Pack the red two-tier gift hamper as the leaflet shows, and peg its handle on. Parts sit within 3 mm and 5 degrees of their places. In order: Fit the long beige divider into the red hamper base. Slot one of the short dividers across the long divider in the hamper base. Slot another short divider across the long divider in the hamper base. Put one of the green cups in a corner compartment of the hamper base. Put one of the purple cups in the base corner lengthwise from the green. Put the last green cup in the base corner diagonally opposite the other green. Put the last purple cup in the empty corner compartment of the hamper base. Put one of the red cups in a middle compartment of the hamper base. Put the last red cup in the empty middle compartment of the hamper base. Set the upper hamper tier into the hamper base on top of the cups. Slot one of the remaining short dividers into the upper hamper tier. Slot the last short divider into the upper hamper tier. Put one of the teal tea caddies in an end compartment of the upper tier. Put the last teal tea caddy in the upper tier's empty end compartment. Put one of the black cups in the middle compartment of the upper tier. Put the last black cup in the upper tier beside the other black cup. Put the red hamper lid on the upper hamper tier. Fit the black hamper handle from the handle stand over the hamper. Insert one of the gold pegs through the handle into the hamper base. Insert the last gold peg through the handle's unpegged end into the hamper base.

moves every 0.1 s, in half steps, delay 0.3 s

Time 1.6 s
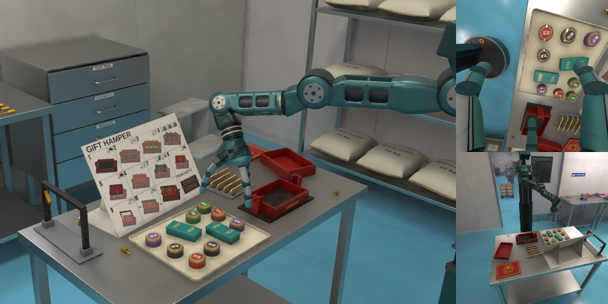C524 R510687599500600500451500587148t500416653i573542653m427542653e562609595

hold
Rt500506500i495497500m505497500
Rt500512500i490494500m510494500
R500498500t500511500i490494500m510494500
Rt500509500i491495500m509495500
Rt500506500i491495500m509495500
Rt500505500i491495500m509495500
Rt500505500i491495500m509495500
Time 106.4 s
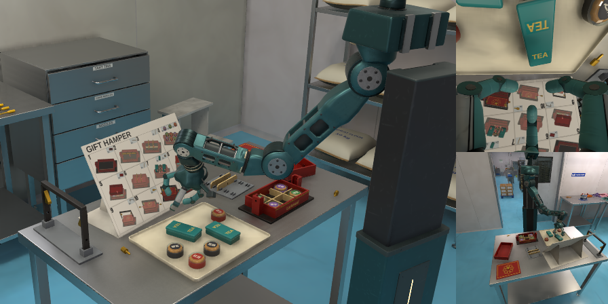C524 R467716633457589517415467459050t500467638i528516637m472516638e542667608

R519508433509442481500
R522510430509442481500
R528514428509444479500
R532514427509444479500
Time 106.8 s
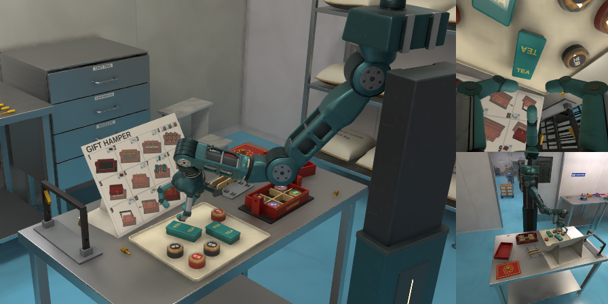C524 R470717617467594506442485420050t500467638i528516637m472516638e543668601

R536518426507442479500
R538520426506444478500
R538520432504450478500
R534520441503456481500
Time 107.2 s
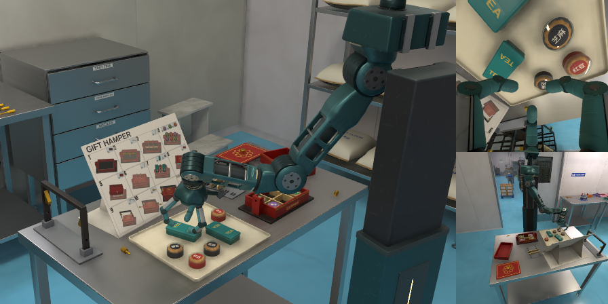C524 R476720600481598501480497402050t500467638i528516637m472516638e548671594

R527522453500466485500
R522524465499476490500
R512522482500486494500
R505520497499496498500
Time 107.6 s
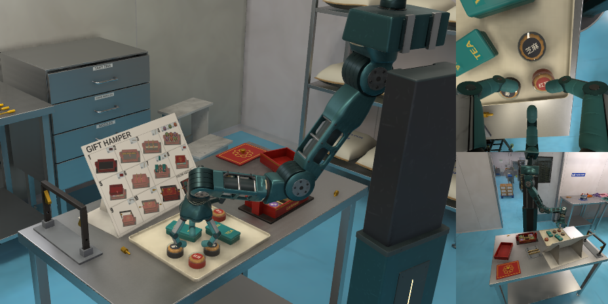C524 R484724587495600501513501401050t500467638i528516637m472516638e552673588

R500510500
hold
hold
R500500500
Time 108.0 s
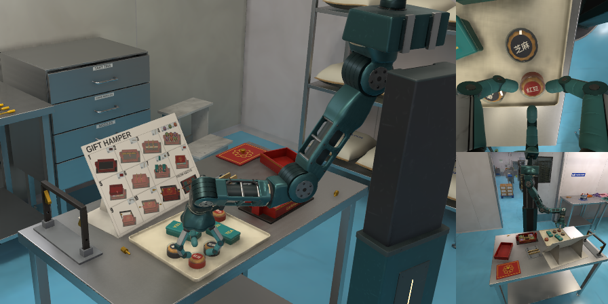C524 R487729583500600500525500403050t500467638i528516637m472516638e554673587

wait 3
R500510500
R499520498
R499518498
R500512500
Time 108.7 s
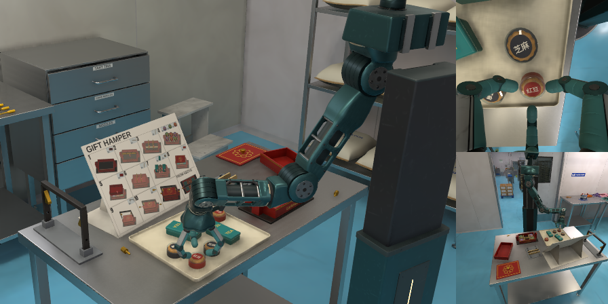C524 R487729583500600500525500403050t500467638i528516637m472516638e554673587

R500506500
hold
hold
Rt500503498i498499499m502499498
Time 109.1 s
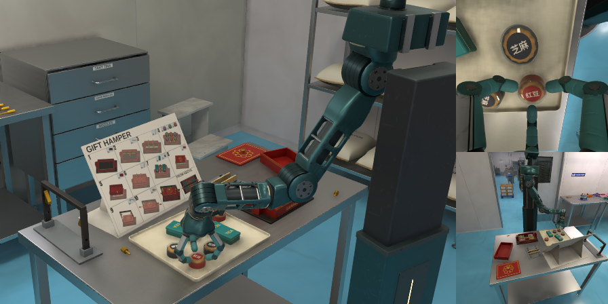C524 R487733582500600500525500403050t500467638i528516637m472516638e554673587

Rt500509498i493496499m507496498
Rt500512499i490494500m510494499
Rt500500501i495497500m505497500
Rt500498499i497498497m503499497
Rt500500497i495497495m504498495
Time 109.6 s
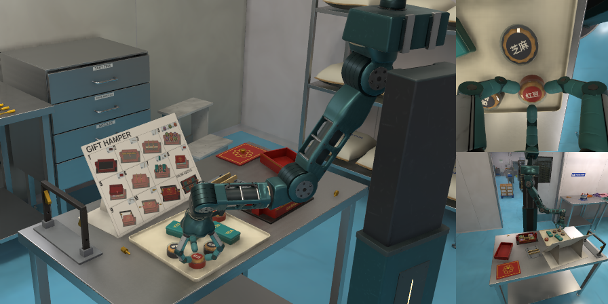C524 R487733582500600500525500403044t500470637i526515637m474515637e553673587

hold
Rm505497498
hold
hold
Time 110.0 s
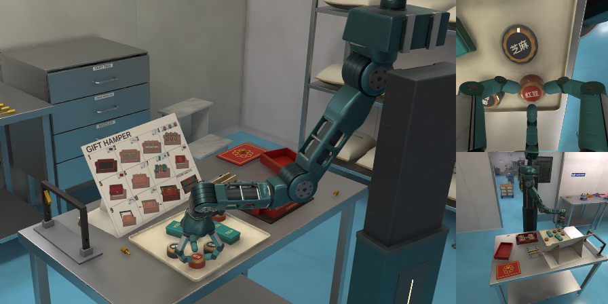C524 R487733582500600500525500403043t500469637i526515636m475515636e553673587

R500488500
R501470502m504497498
R502450508501502502500t500503499
R510436520502506506500
R521430546505512511500
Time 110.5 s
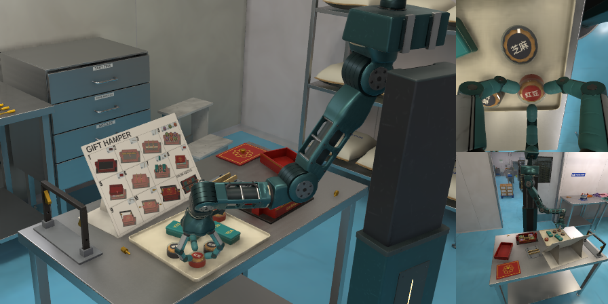C524 R487731582500600500525500403043t500469637i526515636m475514636e554673587

R532432572506518515500
R540442593505524519500
R546456602505526519500
R553472604504526514500
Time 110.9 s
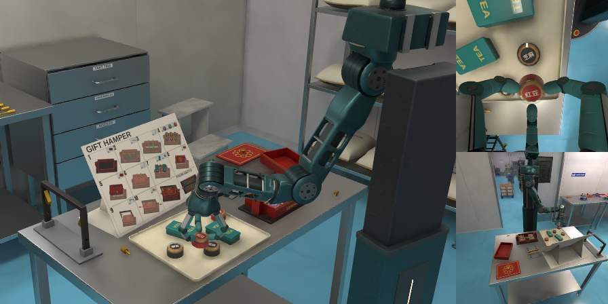C524 R490717590493600503518504402043t500469637i526515636m475514636e557675589

R557484603503526510500
R559490604502528506500
R559494604501528502500i496496498m503497498
R559494604500530500500i496496498m503497498
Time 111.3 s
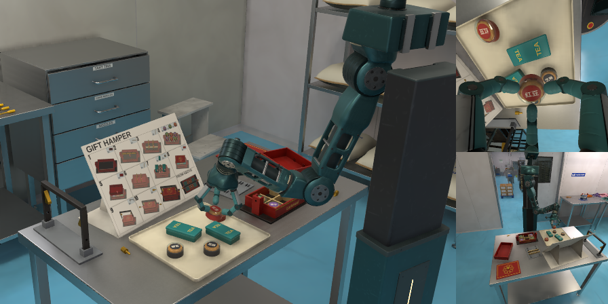C524 R500708612482598507498507400043t500469637i526515636m475514636e568681597

R557490605498534501500i496496498m503497498
R557486605497538503500i496496498m503497498
R557486605497540503500i496496498m503497498
R559490602495540503500i496496498m503497498
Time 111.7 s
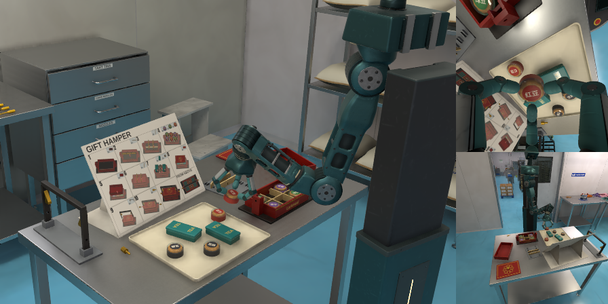C524 R512707632481598511479506402043t500469637i526515636m475514636e577683603

R562496599495540505500i496496498m503497498
R569506595495538505500i496496498m503497498
R571514588493534504500i497496498m503497498
R567518579493528504500i497496498m503497498
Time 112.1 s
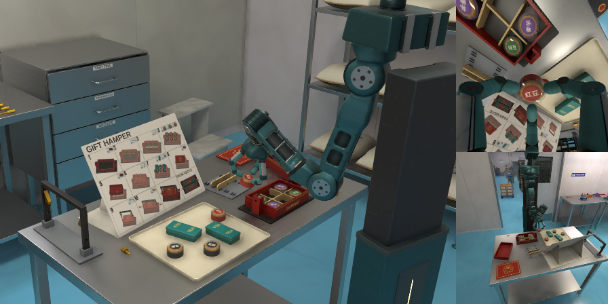C524 R527704658482598512448500415043t500469637i526515636m475514636e578683609

R559522565495524503500i497496498m503497498
R546524548497518503500i497496498m503497498
R532524533499512502500i497496498m503497498
R517524516500506500500t500504498i497496498m503497498
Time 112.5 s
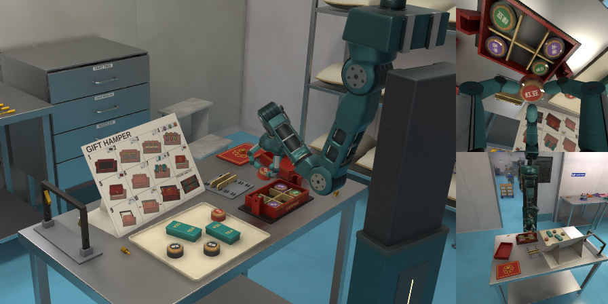C524 R542708676480598511429493430043t500469637i526515636m475514636e580683616

R505520503i497495498m502497498
Ri497495498m502497498
R498504499i497495498m502497498
Ri497495498m502496498
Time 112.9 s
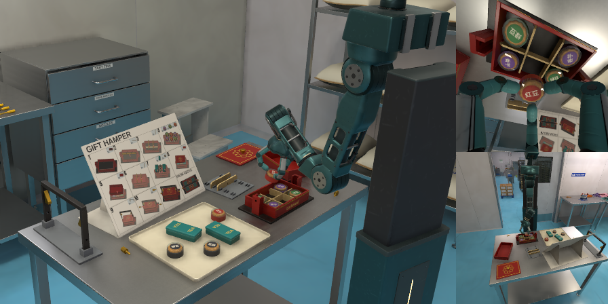C524 R548713682480597510424491436043t500469637i526515636m475514636e582683618

R500500500i497495498m502496499
Ri497495498m502496499
Ri497495498m502496499
Ri497495498m502496498
